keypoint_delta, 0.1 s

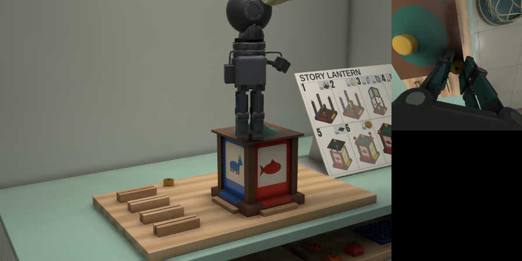R 101 227 992, 0 100 0, 2 0 -100, 22. Camera 430, -1 22 97, 100 3 0

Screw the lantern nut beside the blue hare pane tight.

R500502499515500491484500514
